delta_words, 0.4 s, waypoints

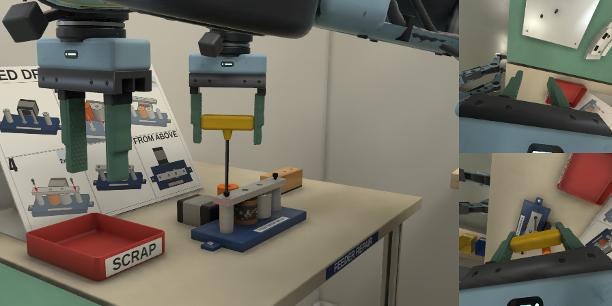R -3 121 784, -1 100 0, -100 -1 6, 79. L -131 108 508, -1 100 1, -81 -1 59, 50. Base. Camera 289, 0 19 98, 100 0 0

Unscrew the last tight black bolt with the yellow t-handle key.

R down 1 ccw 51 close 10 L right 0 B500500500
